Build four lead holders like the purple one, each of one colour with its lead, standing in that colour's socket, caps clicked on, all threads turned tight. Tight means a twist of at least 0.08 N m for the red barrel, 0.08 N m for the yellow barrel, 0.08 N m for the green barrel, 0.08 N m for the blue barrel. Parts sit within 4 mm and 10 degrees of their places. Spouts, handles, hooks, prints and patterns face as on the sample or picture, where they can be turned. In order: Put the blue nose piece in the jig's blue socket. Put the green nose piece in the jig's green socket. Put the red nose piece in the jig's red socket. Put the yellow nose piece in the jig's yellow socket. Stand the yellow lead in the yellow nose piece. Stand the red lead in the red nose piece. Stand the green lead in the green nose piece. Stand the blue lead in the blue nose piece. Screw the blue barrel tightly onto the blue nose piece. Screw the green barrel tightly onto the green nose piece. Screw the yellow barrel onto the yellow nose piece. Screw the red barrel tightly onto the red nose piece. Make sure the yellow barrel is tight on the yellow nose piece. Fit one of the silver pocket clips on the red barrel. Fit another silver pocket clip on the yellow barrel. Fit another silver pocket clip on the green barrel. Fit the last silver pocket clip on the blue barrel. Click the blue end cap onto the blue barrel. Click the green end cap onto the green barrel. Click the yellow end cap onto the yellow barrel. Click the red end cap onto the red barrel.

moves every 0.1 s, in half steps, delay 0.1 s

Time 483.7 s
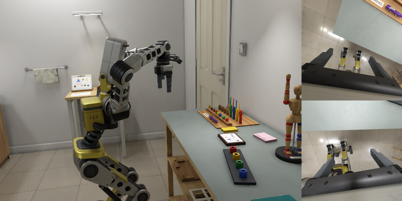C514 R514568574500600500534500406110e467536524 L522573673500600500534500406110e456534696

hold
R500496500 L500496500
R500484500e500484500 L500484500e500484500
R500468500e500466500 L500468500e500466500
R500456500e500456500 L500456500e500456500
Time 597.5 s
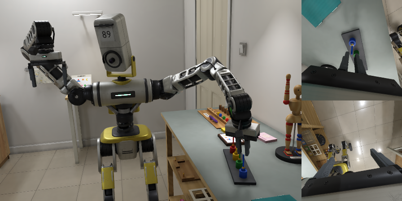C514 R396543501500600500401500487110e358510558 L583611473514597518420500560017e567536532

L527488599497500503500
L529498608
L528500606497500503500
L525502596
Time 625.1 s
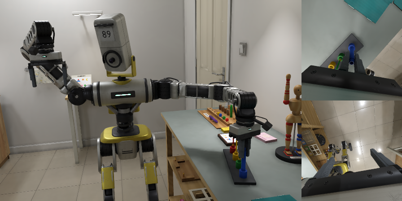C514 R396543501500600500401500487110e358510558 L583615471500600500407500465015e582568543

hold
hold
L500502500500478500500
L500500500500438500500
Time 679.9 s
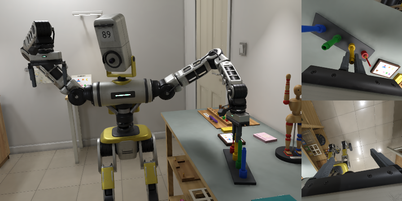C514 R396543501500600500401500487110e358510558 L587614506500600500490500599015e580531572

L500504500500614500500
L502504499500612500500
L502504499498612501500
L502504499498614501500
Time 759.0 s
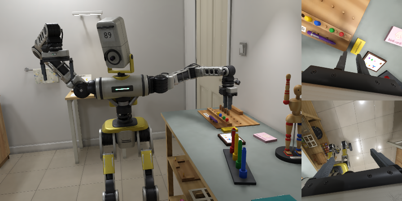C514 R391543541500600500401500487110e352510598 L607608610500600500535500406029e563560667

L522506609500496500500e456506538
L522506609500496500500e460506533
L522508609502494499500e466504525
L522508609502494499500
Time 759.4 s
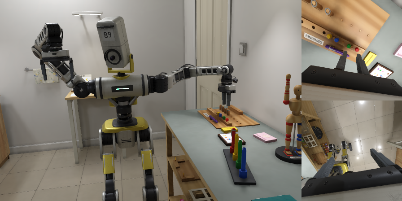C514 R391543541500600500401500487110e352510598 L612609634500600500538500408029e554561676

L522508609
L522506609500496500500
L522506609500494500500
L522510609502494499500e497506503
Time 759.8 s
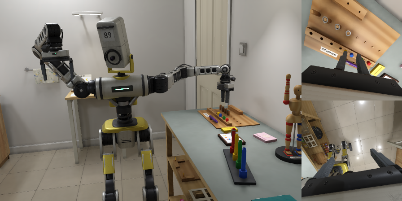C514 R391543541500600500401500487110e352510598 L616611658500600500542500409029e548562680

L522514606502496499500e506512498
L520526597501496502500e514518491
L517540584503496500500
L512546555
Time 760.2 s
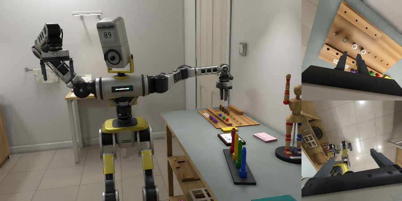C514 R391543541500600500401500487110e352510598 L621614681500600500545500411029e549564679

L507542525
L502524506500500500500
hold
hold
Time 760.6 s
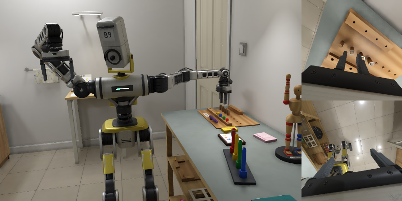C514 R391543541500600500401500487110e352510598 L622623689500600500546500411029e551568678

hold
hold
L502518499
L500532497
L499534498
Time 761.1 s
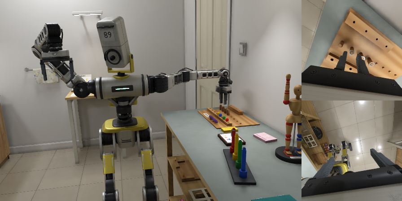C514 R391543541500600500401500487110e352510598 L622624688500600500546500411029e551568678

L500526500
L500514500
hold
hold
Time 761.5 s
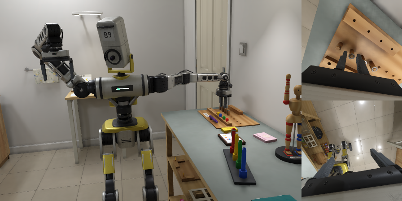C514 R391543541500600500401500487110e352510598 L622629688500600500546500411029e551571678

L500500500500500500471
hold
hold
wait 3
L500478500
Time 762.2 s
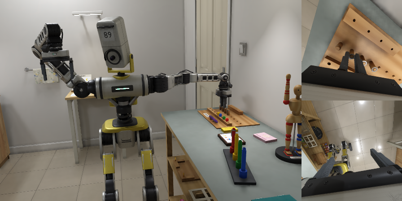C514 R391543541500600500401500487110e352510598 L622630688500600500546500411018e551571678

L500452500
L497424497
L497406490500502500500
L495396478500506500500e492454499
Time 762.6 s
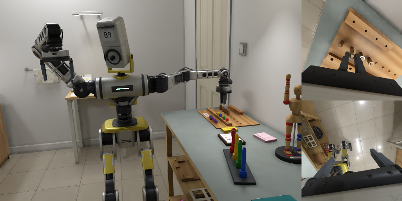C514 R391543541500600500401500487110e352510598 L622620688500600500546500411018e551566678

L491398464500506500500
L486416442500506500500
L481438420500506500500
L477466403498506501500
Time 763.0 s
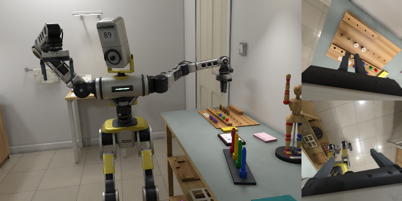C514 R391543541500600500401500487110e352510598 L620599680500600501542500409018e549556678

L475488394498504501500
L475500391498504501500e500504500
L477502390497504500500e509506495
L476502388497504500500e515500490
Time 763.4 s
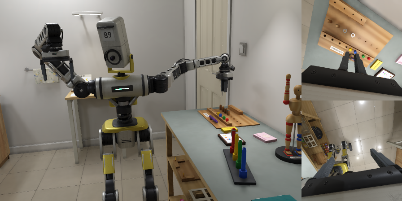C514 R391543541500600500401500487110e352510598 L615594658500600501539501408018e547553679

L474502389500504500500e526500484
L475502391500504500500
L477500390498504501500
L475500391498504501500
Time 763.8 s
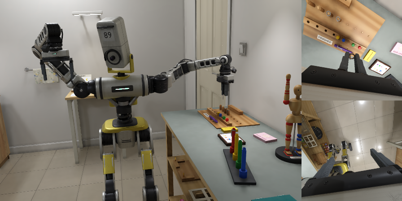C514 R391543541500600500401500487110e352510598 L610595634501600501536501407018e552553675

L475500391500504500500
L475500391500504500500
L475502391498506501500e551504448
L475502391e553510441
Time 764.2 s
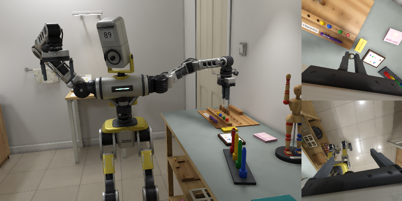C514 R391543541500600500401500487110e352510598 L604595610500600501533501406018e562551667

L475500391499504498500e552510434
L475500391499504498500
L475500391500504500500
L477500393500504500500
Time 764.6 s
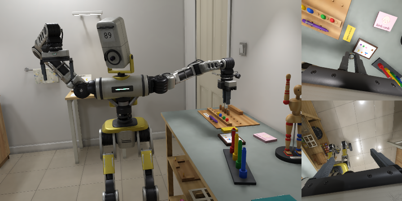C514 R391543541500600500401500487110e353511598 L599595586500600500530500405018e573553652

L475500391500504500500
L475500391498504501500
L475502391497504500500
L475502394499506498500e515560379
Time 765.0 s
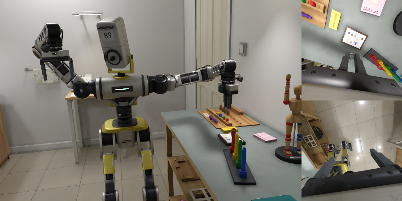C514 R391543541500600500401500487110e353510598 L593595562500600501527501404018e583561630

Re497498500 L476502395e502540382
L476500395500504500500e492514393
L476498401499504498500e486500401
L481500420499504498500e484496427
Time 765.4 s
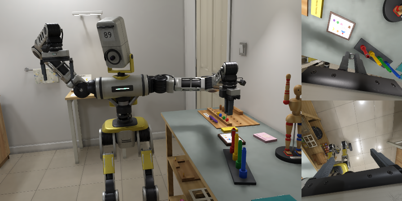C514 R391543541500600500401500487110e352510598 L588595539500600501524501403018e584570604

L486500445e487494449
L493500472e494494477
hold
hold
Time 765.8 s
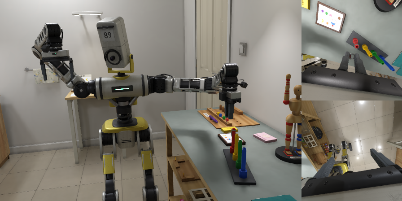C514 R391543541500600500401500487110e352510598 L585595526501600500523500403018e581569592

hold
B501500500
L502500499 B509500500
B524500500
